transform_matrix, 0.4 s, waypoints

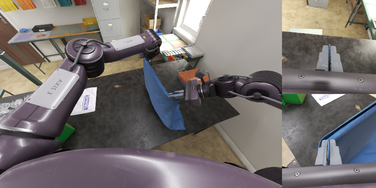R 408 -131 412, 19 76 -62, 97 -24 0, 3. L 774 26 408, 79 23 -57, 33 -94 8, 3. Base. Head 4 54. Camera 129 2 799, 58 4 -81, 7 -100 0
right matrix: 0.146 0.971 0.188 0.408 0.601 -0.238 0.763 -0.131 0.786 0.001 -0.619 0.412; gripper: 0.003
left matrix: 0.520 0.335 0.786 0.774 0.255 -0.939 0.232 0.026 0.815 0.080 -0.574 0.408; gripper: 0.003
base: 0.000 0.000 0.000
head: 0.070 0.941

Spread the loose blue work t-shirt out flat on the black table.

right matrix: 0.148 0.973 0.177 0.409 0.606 -0.231 0.761 -0.137 0.782 -0.005 -0.624 0.411; gripper: 0.000
left matrix: 0.518 0.337 0.786 0.778 0.260 -0.938 0.231 0.020 0.815 0.084 -0.574 0.405; gripper: 0.000
base: -0.002 0.007 0.000
